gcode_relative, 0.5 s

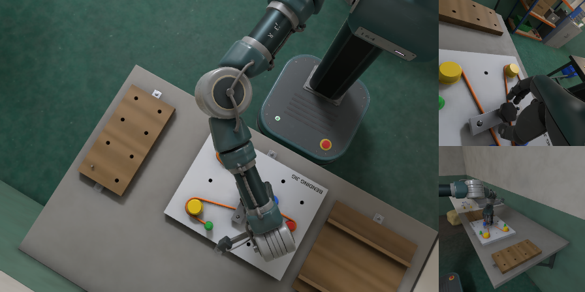R 530 -71 70, 0 0 -100, -71 -71 0, 45, tips 15 16 125, 24 77 126, 6 77 125, -10 40 66, -21 39 60. Base. Camera 622 -97 1184, -16 -9 -98, -50 87 0

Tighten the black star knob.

G91 G1 X0.0 Y0.0 Z0.0 A0.0 B0.0 C0.0 S29.0
M100 (thumb) -0.3 8.5 0.1
M100 (index) 0.0 -9.9 0.0
M100 (middle) 0.0 -8.4 0.0
